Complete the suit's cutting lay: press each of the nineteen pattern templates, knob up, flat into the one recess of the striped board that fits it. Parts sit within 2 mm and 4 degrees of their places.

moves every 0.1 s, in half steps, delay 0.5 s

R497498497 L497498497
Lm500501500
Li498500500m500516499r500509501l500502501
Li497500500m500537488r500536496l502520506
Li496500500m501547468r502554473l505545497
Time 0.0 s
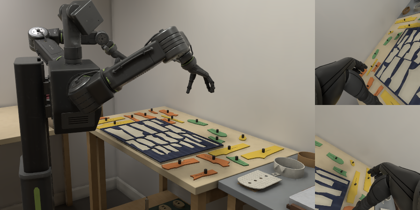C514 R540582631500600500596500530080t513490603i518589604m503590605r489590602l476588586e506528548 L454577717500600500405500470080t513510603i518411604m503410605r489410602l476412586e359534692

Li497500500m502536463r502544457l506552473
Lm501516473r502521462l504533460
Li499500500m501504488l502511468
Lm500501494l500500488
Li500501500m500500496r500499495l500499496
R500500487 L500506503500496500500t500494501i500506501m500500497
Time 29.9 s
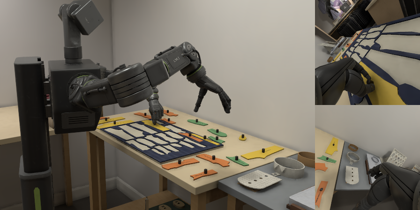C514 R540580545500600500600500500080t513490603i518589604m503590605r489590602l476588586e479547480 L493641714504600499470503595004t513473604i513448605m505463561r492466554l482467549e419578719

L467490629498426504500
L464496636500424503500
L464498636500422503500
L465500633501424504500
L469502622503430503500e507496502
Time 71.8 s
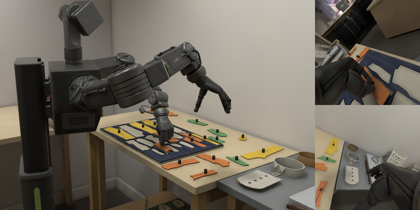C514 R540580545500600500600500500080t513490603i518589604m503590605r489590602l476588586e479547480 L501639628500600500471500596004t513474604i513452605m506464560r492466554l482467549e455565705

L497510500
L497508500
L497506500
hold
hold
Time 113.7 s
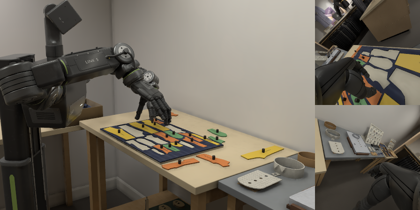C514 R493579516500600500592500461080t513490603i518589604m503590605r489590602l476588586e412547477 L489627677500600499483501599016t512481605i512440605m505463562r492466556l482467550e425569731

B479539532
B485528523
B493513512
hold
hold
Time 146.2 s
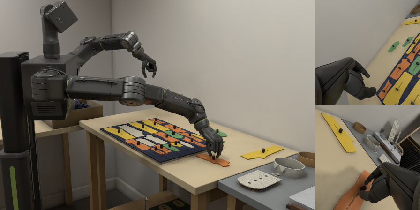C514 R553642601500600500579500439008t512524604i513553606m505536562r492534555l482533550e473572577 L487581715500600500406500466015t512480604i512441606m506463563r492466555l482467550e407548756

Rm500500498
R497496497
R497482497
R497466500500498500500
R489446506500488500500
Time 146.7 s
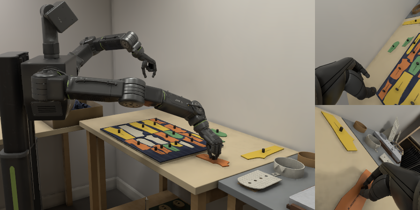C514 R553644601501600500579499439003t512527605i513548606m505536562r492534555l482533550e473573577 L487581715500600500406500466015t512480604i512441606m506463563r492466555l482467550e407548756

R480436517500474500500
R466444528500454500500
R454458541501436502500e491450442
R446476547501422502500e488458442
R441488551501418502500
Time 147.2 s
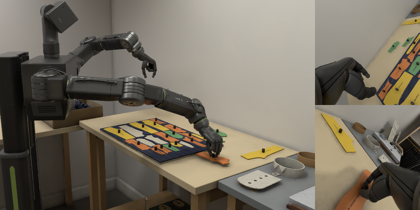C514 R553640601501600500580499440003t512526604i513548605m505536561r492534554l482533549e473571576 L487581715500600500406500466015t512480604i512441606m506463563r492466555l482467550e407548756

R441494551501416502500
R442498553501416502500
R442498553501416502500
R442498553501416502500e493494479
R442498553501416502500
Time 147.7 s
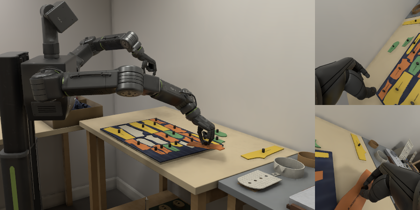C514 R545631610501600499598499478003t512526604i513548605m505536560r492534554l482533549e472560565 L487580715500600500406500466015t512480604i512441606m506463563r492466555l482467550e407548756

R442498553503416500500
R442498553503416500500
R442498553503416500500
R444500554500416500500
R444500554501418502500
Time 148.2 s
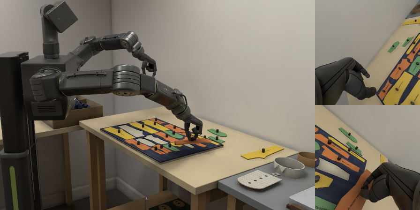C514 R532631622500600499591500541003t512526604i513548605m505536560r492534554l482533549e469558556 L487581715500600500406500466015t512480604i512441606m506463563r492466555l482467550e407548756

R444500554501416502500
R441498554503416500500
R441498554503416500500e510548544
R442498553501418502500e512536558
R442500553501418502500e512532571
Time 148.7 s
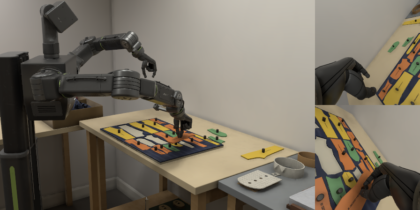C514 R520631634501600499549501587003t512526604i513548605m505536560r492534554l482533549e469562555 L487580715500600500406500466015t512480604i512441606m506463563r492466555l482467550e407548756

R444500554501416502500e508524579
R442502553501416502500
R444508552500420500500
R452520542500432500500
R463530533502448499500e496516573
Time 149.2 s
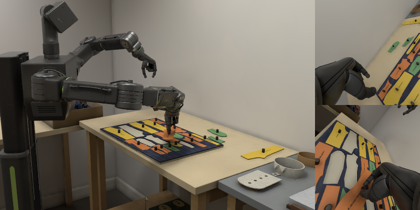C514 R509631645501600499493501600003t512526604i513548605m505536560r492534554l482533549e471572562 L487581715500600500406500466015t512480604i512441606m506463563r492466555l482467550e407548756

R477536519500468500500e494512552
R489532506e497506534
R496524498
R497514497
hold
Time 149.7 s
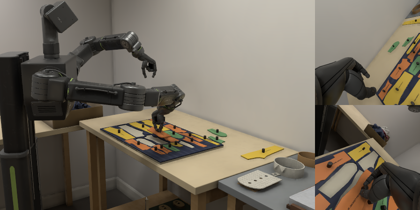C514 R496633657500600500434500575003t512526604i513548605m505536560r492534554l482533549e473578580 L487581715500600500406500466015t512480604i512441606m506463563r492466555l482467550e407548756

hold
hold
R497500500499500498500
R494502499497500500500
R494504499
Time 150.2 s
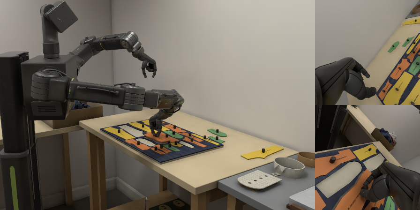C514 R495639659500600500426500568003t512526604i513548605m505536560r492534554l482533549e472579587 L487581715500600500406500466015t512480604i512441606m506463563r492466555l482467550e407547756

R494504499
R496504498
R497506497
R499508498
R499508498
R499506498
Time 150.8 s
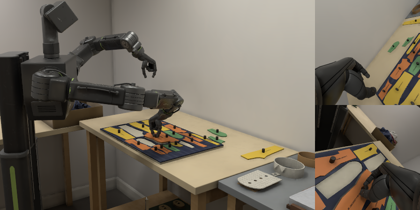C514 R494640659500600498426501568003t512526604i513548605m505536560r492534554l482533549e472580587 L487581715500600500406500466015t512480604i512441606m506463563r492466555l482467550e407547756

hold
hold
hold
R497500497i500499500r500500499l500500499
Rt500501500r500500499l500500499
